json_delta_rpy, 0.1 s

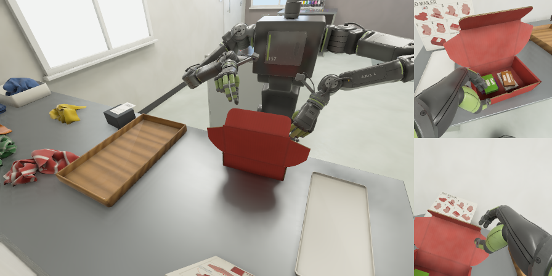R 511 -104 1126, 61 38 -69, 76 -6 64, 33, tips 15 23 124, 24 71 125, 6 71 125, -10 40 66, -22 39 59. L 440 78 974, -4 -51 -86, -100 -1 6, 25, tips 15 -27 124, 23 -67 125, 6 -67 125, -10 -40 62, -21 -38 59. Base. Camera 1137 88 1450, -72 -35 -60, -40 91 -6

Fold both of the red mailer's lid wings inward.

{"right": {"position": {"x": -3.8, "y": -17.4, "z": 0.2}, "rotation": {"roll": 0.9, "pitch": 3.3, "yaw": -1.1}, "grip": 0.37}, "left": {"position": {"x": 3.7, "y": 16.8, "z": 14.7}, "rotation": {"roll": -0.4, "pitch": -0.7, "yaw": 1.2}, "grip": 0.31, "thumb": {"thumb_x": 0.0, "thumb_y": 1.6, "thumb_z": -0.1}, "index": {"index_x": 0.0, "index_y": -1.7, "index_z": -0.1}, "middle": {"middle_x": 0.2, "middle_y": -1.8, "middle_z": 0.0}, "ring": {"ring_x": -0.3, "ring_y": -0.4, "ring_z": 0.9}}}
